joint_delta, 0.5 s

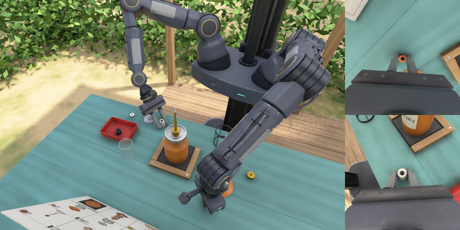R joints 46 56 25 106 0 23 -109, 438 -193 19, 15 62 -77, 97 -23 0, 28. L joints 1 75 6 52 -32 57 -14, 636 152 14, 0 0 -100, -54 -84 0, 23. Torso joints 540. Base. Camera 894 230 710, -55 -43 -72, -59 81 -4

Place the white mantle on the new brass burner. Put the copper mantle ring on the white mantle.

R499475507511505511509497 L495482501509503511501497
